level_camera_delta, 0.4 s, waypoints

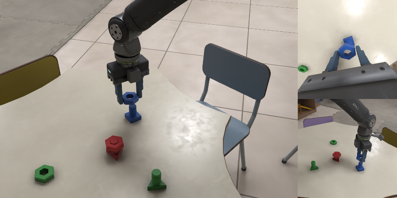R -62 562 761, 0 100 0, 87 0 49, 53. Camera 1172, 0 60 80, 100 1 0

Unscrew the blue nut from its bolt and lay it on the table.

R449510472500598500490
